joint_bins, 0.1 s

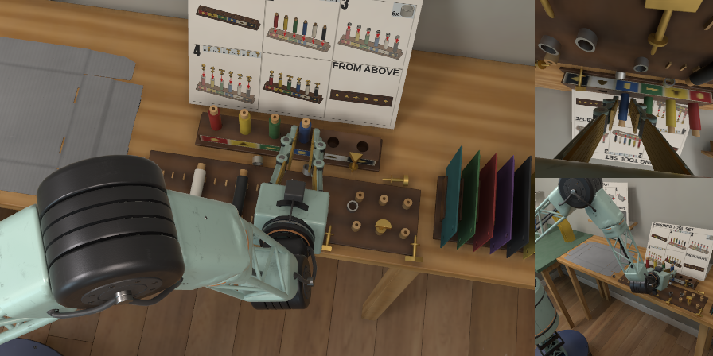R joints 56 55 109 -73 -59 17, 735 -560 69, 89 14 -43, -15 99 0, 29. Torso joints 148. Base. Camera 216 -661 1278, 33 11 -94, 31 -95 0

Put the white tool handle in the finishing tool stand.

129 126 130 127 128 128 42 128 128 128 128
